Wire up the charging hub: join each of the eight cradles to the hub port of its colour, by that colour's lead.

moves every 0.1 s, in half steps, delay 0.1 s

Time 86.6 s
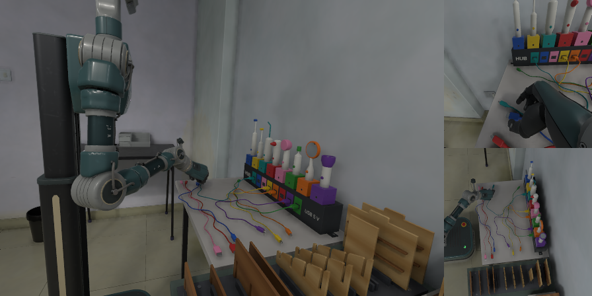C510 R476573491493575565599498512022t515521624i515573626m506543574r490540566l478539560e422549380

R502508501
R500510500499498498500
R500510500
R500512500
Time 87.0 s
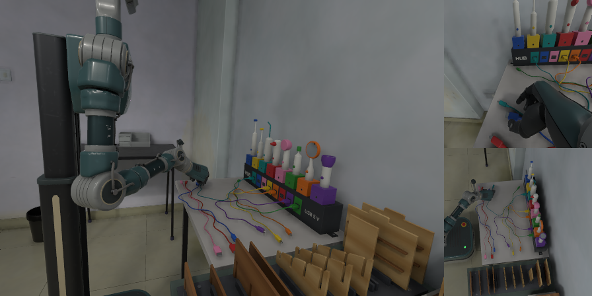C510 R477575491494576565599496513022t515521624i515573626m506543574r490540566l478539560e423548380

R500512500
R498510501
R498510501
R498510501
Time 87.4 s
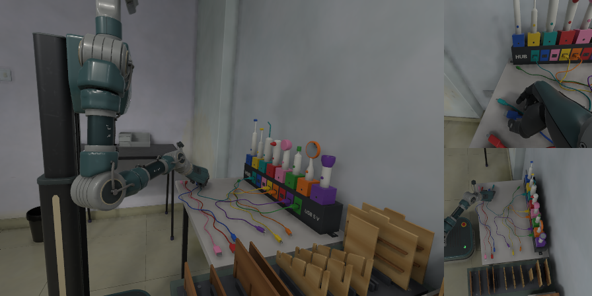C510 R477578491494576565599496513022t515521624i515573626m506543574r490540566l478539560e422549380

R498508501
R498508501
R498500501t499500500
hold
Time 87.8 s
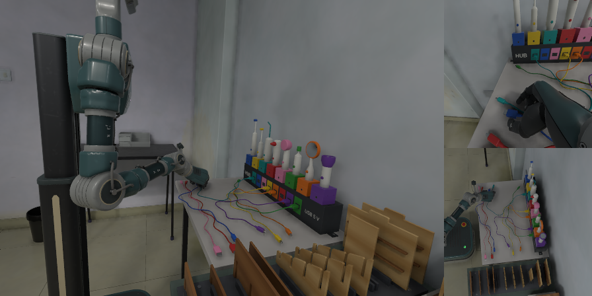C510 R477579491494576565599496513022t517521624i515573626m506543574r490540566l478539560e422548380

Rt497500501
Rt498500500
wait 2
R494506498t499504500i500496500
R491508495499500502500i500494500
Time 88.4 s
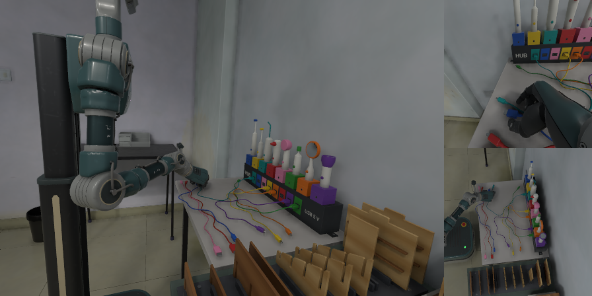C510 R477578491494576565599497513021t516521624i515573626m506543574r490540566l478539560e422549380

R493508496t499504500i500494500
Rt498504500i500494500
R498508499t498504500i500493500
Rt498504500i500492499
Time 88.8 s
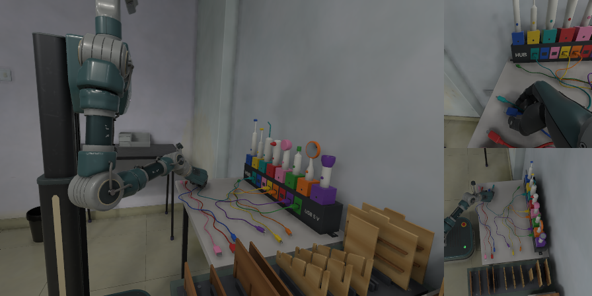C510 R476579491493575565599497513014t517526624i515568626m506543574r490540566l478539560e421548379

Rt498505500i500492499
Ri500493500
Rt498505500i501494500
R499506502t498500500i501493500
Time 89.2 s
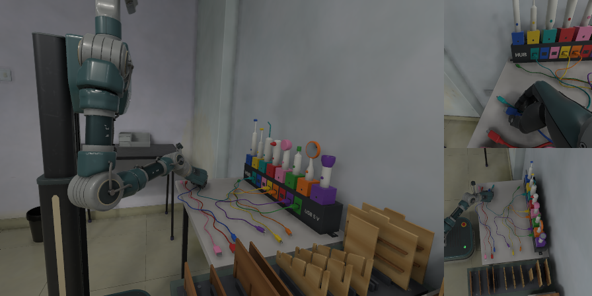C510 R476579490493575565599497513007t517530625i515561626m506543574r490540566l478539560e421548379

R511496505t498499499i501492499
R524486511498502499500t498506498i501493498
R531474514500512500500t499513497i501490496m500500498r500500498l501500498e518504522
R533466514500524500500t500512498i501493497m500500497r500500497e516504530
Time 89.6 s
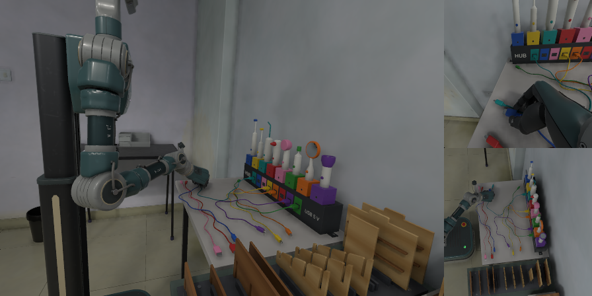C510 R479577491494576565599497513006t516528625i516556626m506543574r490540566l478539560e423549381

R535462515500532500500t500509498i501493498m500500497l501500497e518504539
R540462514500536500500m500500497r500500497e525502543
R540462514500538500500m500500497r500500497l500500497e534500546
R540462512500538500500t501508498m500500497e540498548
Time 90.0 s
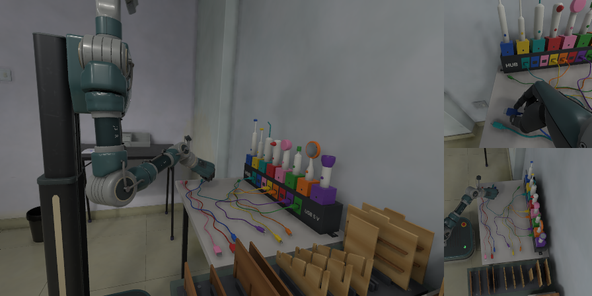C510 R489569494510576565599498487005t515531625i516558626m506543570r490540562l479539557e430549391

R542462513500536500500e524498558
R543462511500536500500r499501499l500501499e510498564
R543464504500536500500e524492558
R544468499500536500500e531490551
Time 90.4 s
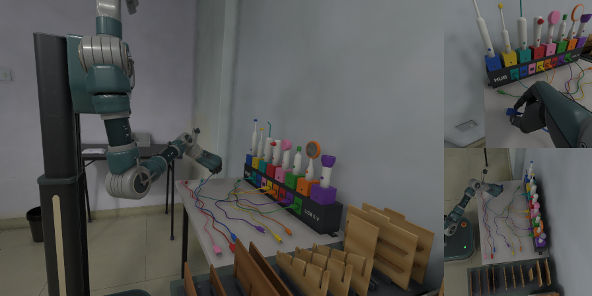C510 R499561496527575560592499461005t515531625i516558626m506543568r490541560l479540554e435548403

R544478484500538500500e518492543
R542488471500538500500e521492527
R541494467500536500500e533490516
R544498465498536499500e542486515
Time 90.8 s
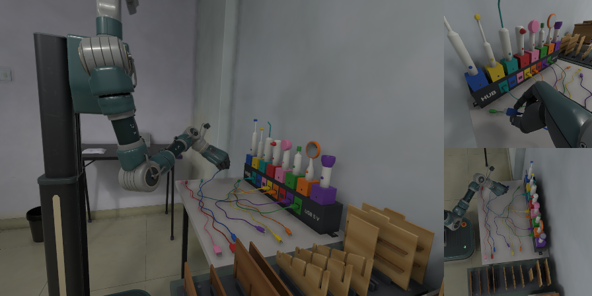C510 R509557492542575551577499437005t515531625i516558626m506543568r490541560l478540554e440547410

R547500468498538499500e542484519
R547502475500538500500e546480522
R549508481500536500500e553474524
R550514486500536500500e558470528
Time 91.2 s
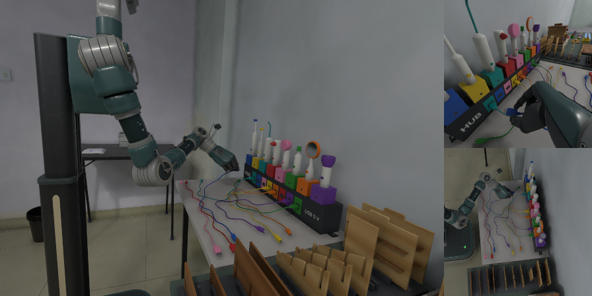C510 R520557485554575537557500418005t515531625i516558626m506543568r490541560l478540554e451542414

R548524494500538500500e556466538
R544532501500536500500e549462546
R536534507500532500500i502491497m500501499r500501499e540460548
R527532506501526502500t501510498i502490497l500501499e530464545
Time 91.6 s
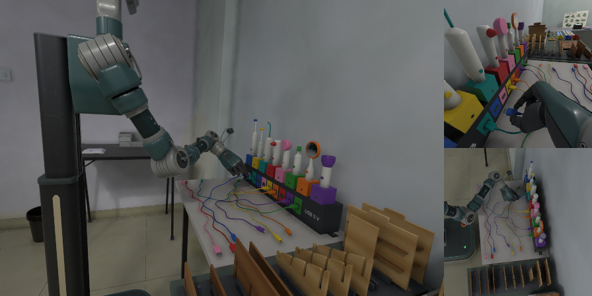C510 R531563483563575521533500405005t515531625i516558626m506544568r490541560l478540554e461534423

R519526506501514502500t501511497i502489496m500501498r500501498e520474529
R513520504500504500500t501512497i501488496m500500497r500501498l500501498e514484515
R506510502t501511497i501489496m500500497r500501498
Rt501508498i501493497m500500499
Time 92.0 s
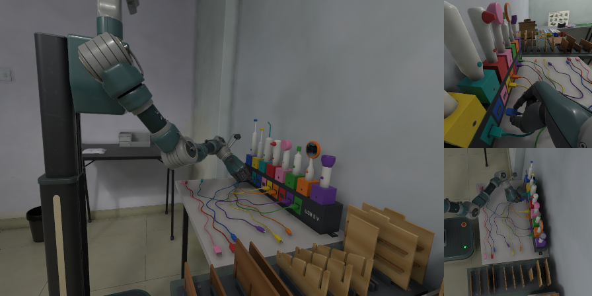C510 R536569484564575515524500403005t515531625i516557626m506545565r490542558l478541552e464531427

Rm500500501r500500501l501500501
Ri501492498m500500502l501499501
R500500500t501510498i501490498
R504500501500502500500t502511498i502489497
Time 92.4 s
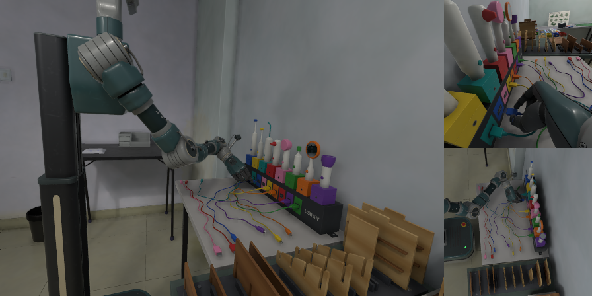C510 R536569484564575516524500403005t515531625i516558626m506545566r490542558l479541553e464531427

R507498504500504500500t502511497i502488496m500500499r500500499l500501499e514486510
R509498505m500500498r500501498e519482508
R511498503l500501499e517484505
R510498503t501512497m500500498l500500499e513486506
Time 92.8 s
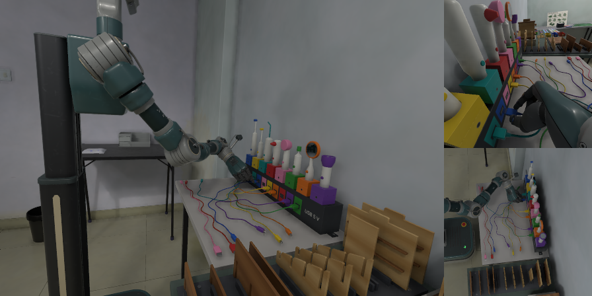C510 R538569485564575515522500402005t515530625i516557626m506545565r490543557l478541552e467528428

R508498502i502490496r500500499e513488506
Rt502514496i502488495
R504500501t503515496i503485495
Rt504517495i503483494
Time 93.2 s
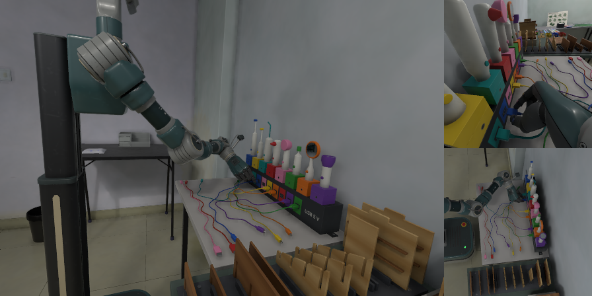C510 R539569485564576515522500402005t514531625i516557626m506545563r490543556l478541551e469527429

Rt504519494i503482493
Rt504523492i503477490
R505498504t505530488i505470485
R507498506501502498500t506531487i505469484e509486511
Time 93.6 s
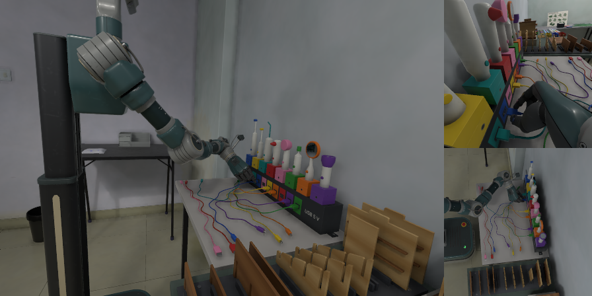C510 R539569485564576515522500402004t514532624i517557626m506545563r490543556l478541551e469526429

R508498509501504498500e514480517
R510498509500504500500e511480518
R510498509
hold
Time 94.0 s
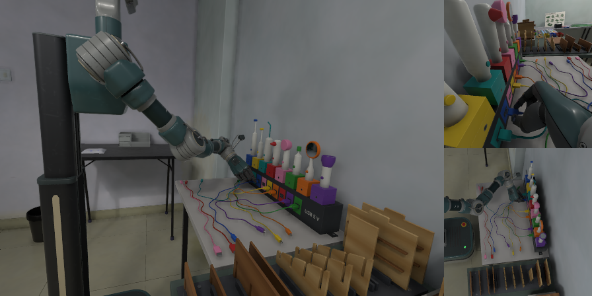C510 R539568486564576512519500402003t512533624i516558626m506545563r490543556l478541551e470523431

R508500507501500498500
Rt509529488
hold
hold
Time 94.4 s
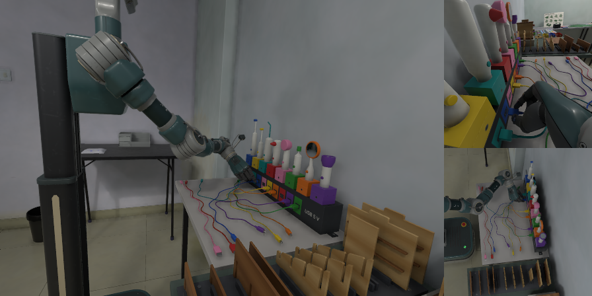C510 R539568486564576512519500402003t512533624i516558626m506545563r490543556l478541551e470523432

R512500510501500498500
R516500511501502498500t510529488e509484517
R519500514501504498500t506529488e512476522
R520500516502504499500e509474526
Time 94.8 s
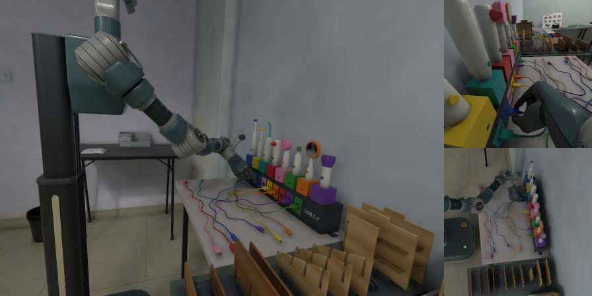C510 R540568486564576511517500401002t511534624i516559626m506545563r490543556l478541551e471522433

R521502519502506499500e504470535
R521502519501506498500e501468538
hold
R515502513
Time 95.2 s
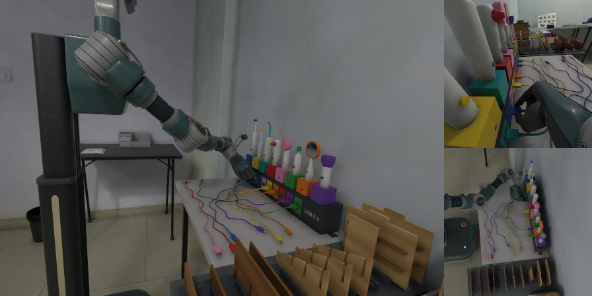C510 R541568487565576507511500401000t506540621i515563627m506545563r490543556l478541551e472517439

hold
hold
R505502510503500497500
R497502510505502491500
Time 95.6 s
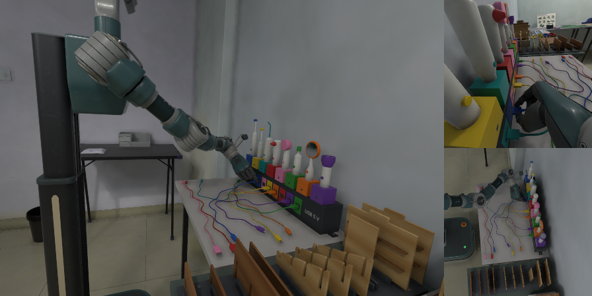C510 R542568487565576507511500401000t506541621i515563627m506545563r490543556l478541551e472517439

R494502513506506481500
R493502515507508477500e466512521
R496500513505504483500e466512521
R500500513e483502514
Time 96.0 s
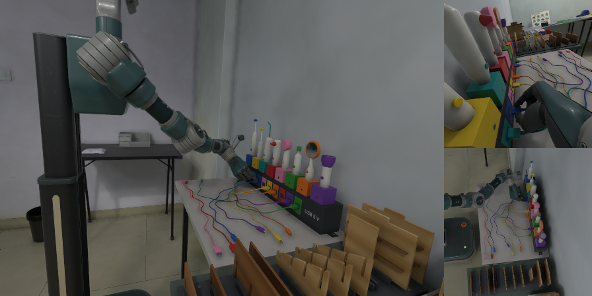C510 R541568488574567505505502400000t508540621i516563627m506545563r490543556l478541551e467520441

R505498512
R507498512502498499500
R511498514
R511498514
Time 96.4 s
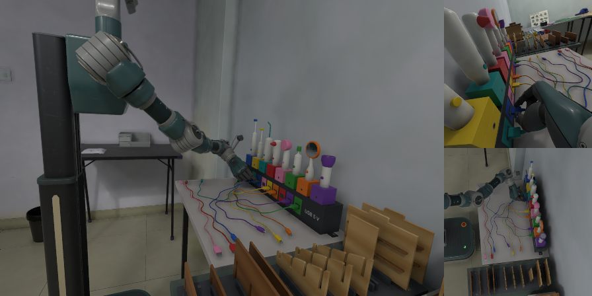C510 R541568488575566505504503400000t507541621i515564627m506545563r490543556l478541551e467519442

R512500514
R512500514
hold
R511500512
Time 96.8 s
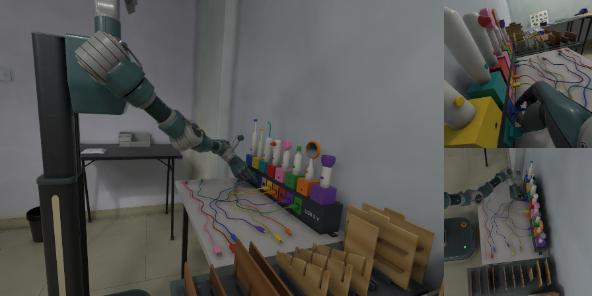C510 R541568488575566505504503400000t507541621i515564627m506545563r490543556l478541551e467518443

hold
hold
R502498501t508516494i505470489
R494498492t503506498i502489497
R494498492t500500499i500501500e508512475
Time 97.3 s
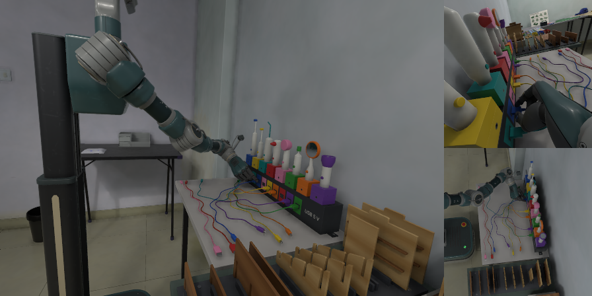C510 R541568488575566506505503400000t507540622i515563627m506545563r490543556l478541551e467521440

Rt500500499i500502500
R495498496t500500499i500503500
Rt501499500
Rt502495501i500506499m500500502r500499501l500499501
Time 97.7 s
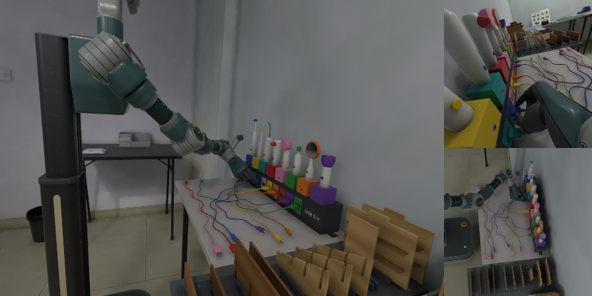C510 R541568487575566507506503400003t507537621i515566627m506545563r490543556l478541551e468521438

R497496497t505488502m500498504r500498504l500499504
R487488494499498502500t507486502i499503498m500499507r500499503l500499503
R476478489497496503500t506492502i500499499m500500506r500499507l501499506e518508468
R469470478491490508500t503499501m500500506l501499504e535504448
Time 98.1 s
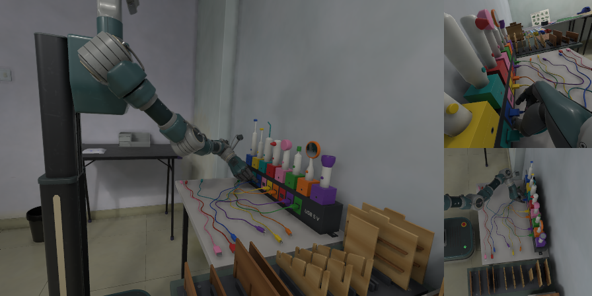C510 R539567486574567507507503400017t513524624i515571626m506543569r490541560l478540555e469523434

R466468467487484515500i500498500m500499503l501499504e541502433
R461472457484478520500m500500502r500500502e524516426
R461474451482474524500m500501502e484544428
R463476443482474524500e448564436
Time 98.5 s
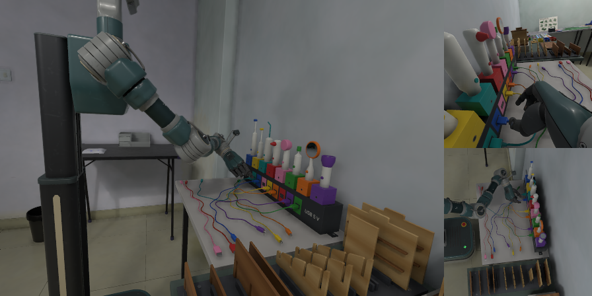C510 R533561480567574509518496402016t515525624i515569626m507543573r490540565l479539559e475524422

R467482436481474521500e441560440
R472488433480474519500e454546438
R477492432480472517500e470530434
R481496432480472517500e482520430
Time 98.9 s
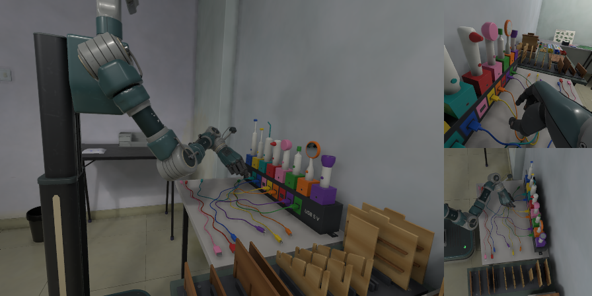C510 R525558467551585510538488408016t515525624i515569626m507544574r490540566l479539559e464536408

R481498432480472519500e488510428
R480500434480474519500e481510432
R480502434480472517500e469514436
R480502434480472517500e460514440
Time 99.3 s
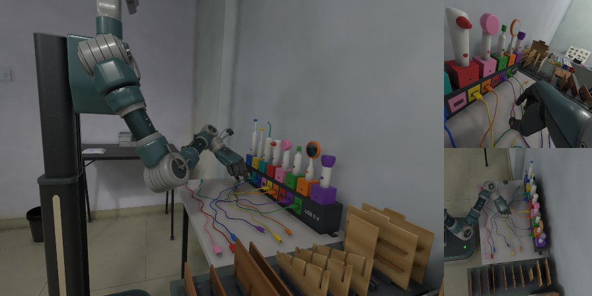C510 R520558449535593506561482423016t515525624i515569626m507544574r490540566l479539559e458541389

R480500434481472515500e459512442
R480502434479472515500e464506439
R480502434479472515500
R480502434479472515500
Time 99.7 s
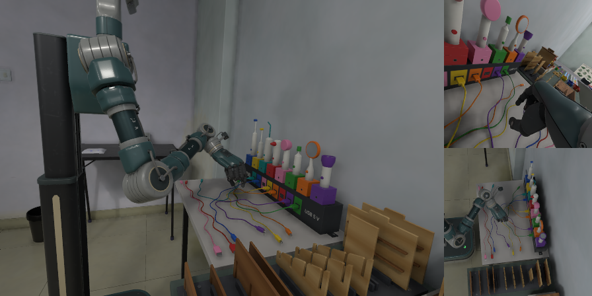C510 R516558434523597498578480441016t515525624i515569626m507544574r490540566l479539559e451541376

R478502433478472512500
R478502433478472512500
R480502435478470512500
R478504433478470512500
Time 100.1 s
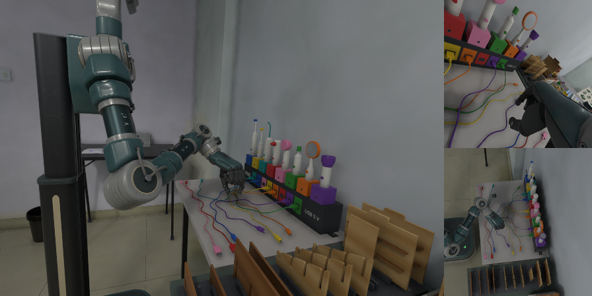C510 R512559419516598486591480462016t515525624i515569626m507544574r490540566l479539559e450535358

R478504433478472512500e494446415
R478502435476472510500e496440417
R478502435476472510500e493434420
R477504432476474510500e491430424
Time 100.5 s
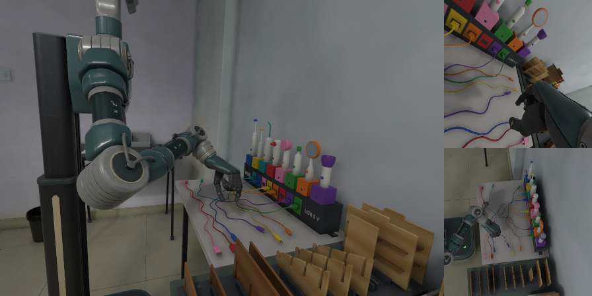C510 R507560404513595472598483487016t515525624i515569626m507544574r490540566l479539559e448523340

R477506432475474507500
R477510432475472507500
R478516433474472509500
R480524435472474508500
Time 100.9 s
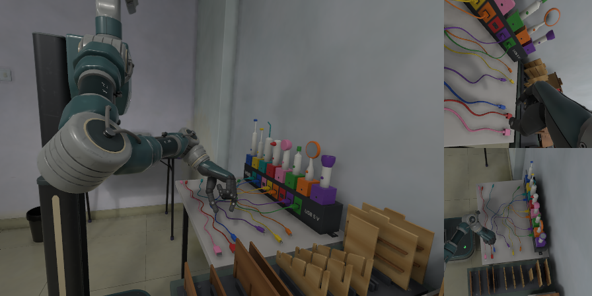C510 R503561390514590459599488507016t515525624i515569626m507544574r490540566l479539559e446510329

R482532440473476506500
R489538455477478506500
R492540470479482506500
R498536487489488503500
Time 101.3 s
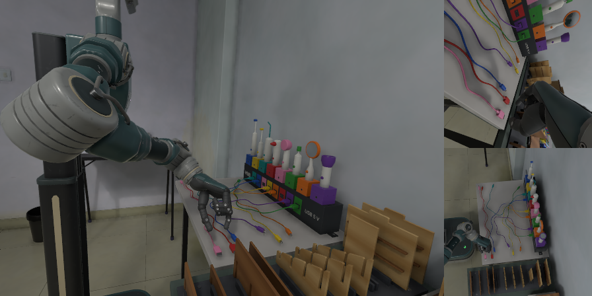C510 R500569376519581444596498529016t515525624i515569626m507544574r490540566l479539559e445498322

R499528496496496501500
R500514500
R499504502500500500500
hold
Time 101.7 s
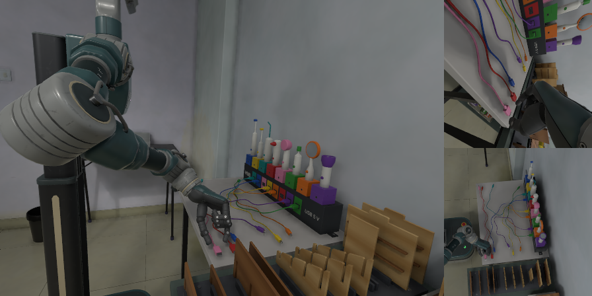C510 R501573375520579441595500532016t515525624i515569626m507544574r490540566l479539559e445500323

hold
hold
R496502505500498500500
R496508507
R496510505499498498500
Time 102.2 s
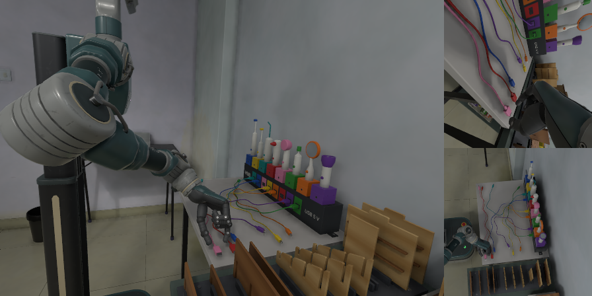C510 R500574375520579442595500532016t515525624i515569626m507544574r490540566l479539559e445500323

R498510501
R498510501
R498510501
R499510502
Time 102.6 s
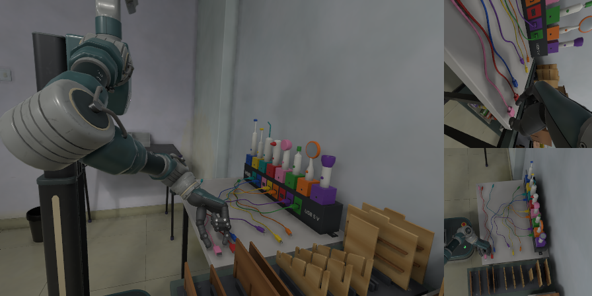C510 R500576375521578441594499533016t515525624i515569626m507544574r490540566l479539559e444503324

R499510502
R499506502
R498506501
R498506501
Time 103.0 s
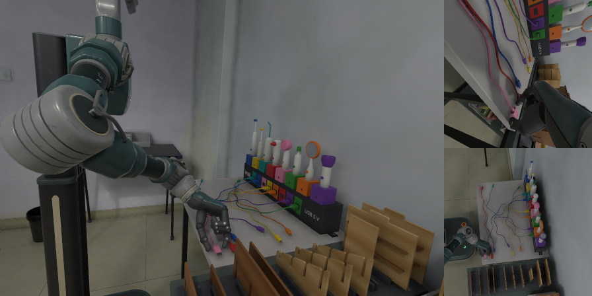C510 R500578375521578441594499533016t515525624i515569626m507544574r490540566l479539559e443504324

R498498501
Rt501500500
hold
hold
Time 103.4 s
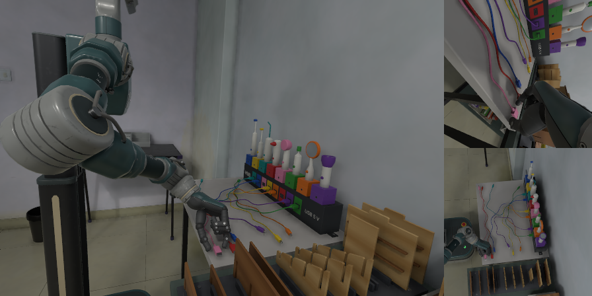C510 R500578375521578441594499533016t515525624i515569626m507544574r490540566l479539559e443504324

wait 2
R500502500t500501500i500498500
R500504500501498502500t500504500i500494500
hold
Rt501504500i501493500
Rt500504500i501492499
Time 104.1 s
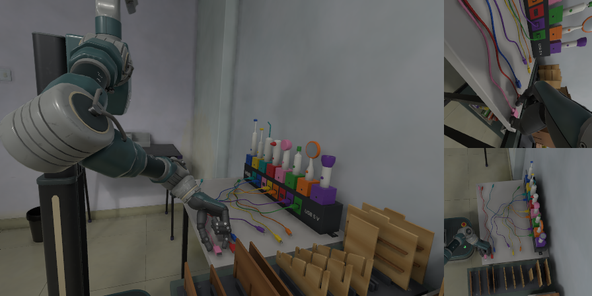C510 R501578376521579442594499534011t515529624i515566626m507544574r490540566l479539559e443503324

Rt500504500i501491499
Rt500504500i501492499
Rt500504500i501492499
Rt500502499i501495498
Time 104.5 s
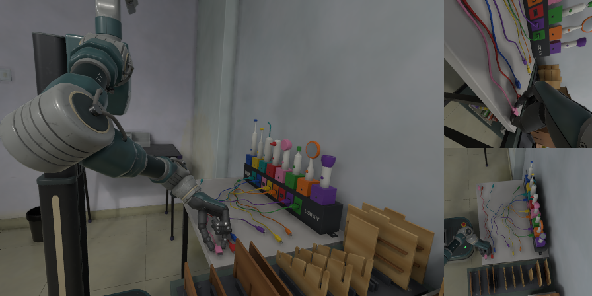C510 R501578376522579442594499534006t515532624i515562626m507544574r490540566l479539559e443503324

R496502499t501506498i502491497m500500498r500500499l500501499
R505490506t501510497i502487496m500500497r500500497l501500497
R516474515499498502500t501511497i502487496m500500497l501500497
R531452528500488500500t501510497i502490497m500500497r500500497l501500497
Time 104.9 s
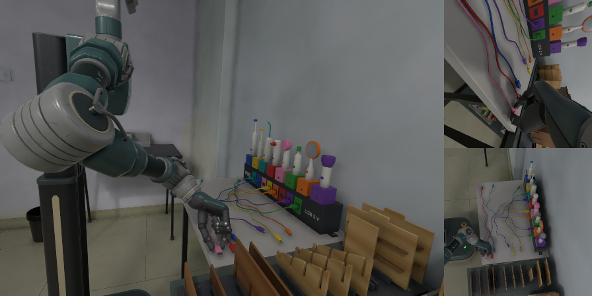C510 R502577376521579442594500534004t515532624i516559626m507544572r490541564l479539557e444503324

R542436535500476500500t501506498i501494498m500500497r500500497l500500497
R548426542500468500500t500505499i500495499m500500497
R551420547500464500500m500500497r500501498l500501499
R551420551500464500500l500501499
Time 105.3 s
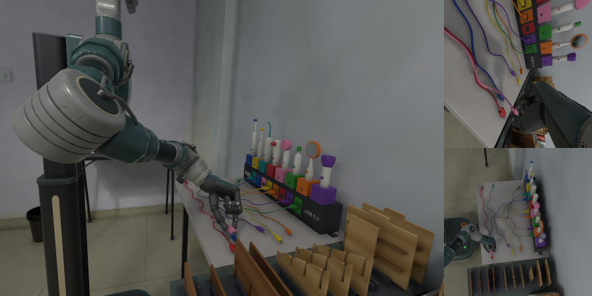C510 R512563384531579447586500551005t515532624i516559626m507544568r490540560l479539554e450496323

R552420555501462498500t501507498i501494498m500500498l500501499
R551422559502462499500t501508497i501493497m500500498r499501498l500501499
R549422561502462501500t501509497i501492497m500500498l500501499
R544428568500462500500t501510498i501490497m500500498r500501498l500501498
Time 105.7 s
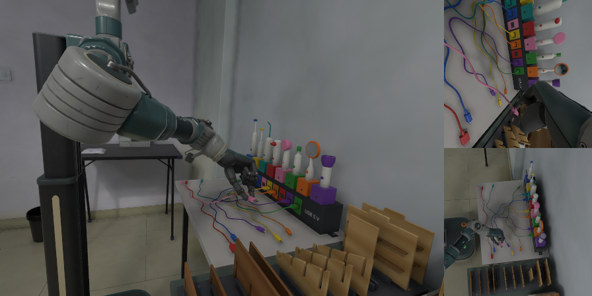C510 R524546396545579458568500573004t515532624i516559626m507544566r490542559l479541553e456491324

R540438577501462498500t502511497i502489496m500501498r500501498
R525458589502462499500m500501498
R509478601502462501500
R495498607500462500500
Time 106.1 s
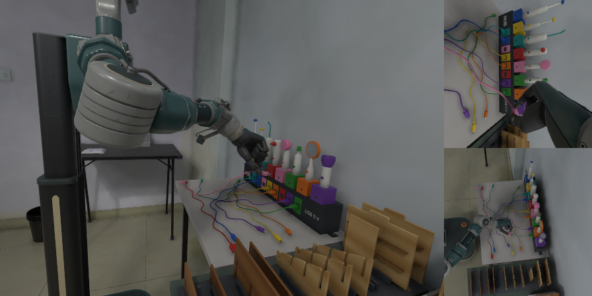C510 R531535414555579473545500589004t516532624i516559625m507545563r490543557l478541551e464498332

R488508609501462498500
R487512607501462498500
R487514607500462500500t501508498i501492498e539528558
R491520606502464501500t501509498i501491498
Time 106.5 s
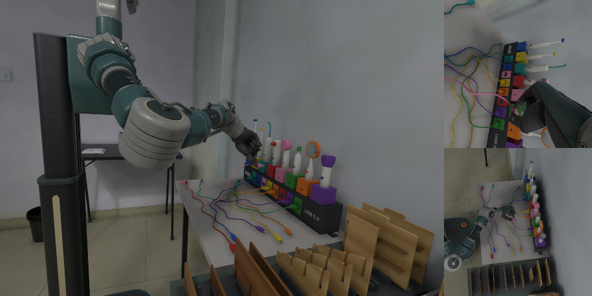C510 R530536438561578489518500598005t516532624i516559625m507545563r490543557l478541551e473507345

R497530601502464501500t501510497i502490497
R506548590502462501500t501511497i502488496
R516566578501462498500
R525580564501462498500
